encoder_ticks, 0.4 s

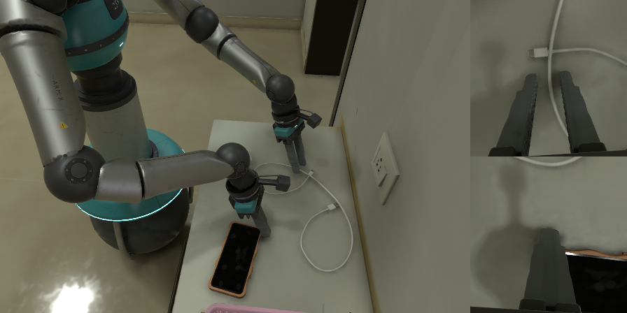R joints 23 45 -49 91 -147 63 48, 428 -259 19, 34 -5 -94, -16 -99 0, 0. L joints 44 0 -58 49 -148 58 12, 511 -45 21, 31 -19 -93, -51 -86 1, 25. Torso joints 15. Camera 399 -702 714, -7 69 -72, 100 9 0
2313,2566,1490,3081,376,2761,2596,0,2546,2047,1393,2608,369,2706,2181,25,15

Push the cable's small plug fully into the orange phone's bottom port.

2282,2612,1469,3140,394,2715,2523,0,2550,2031,1392,2566,372,2682,2169,0,15
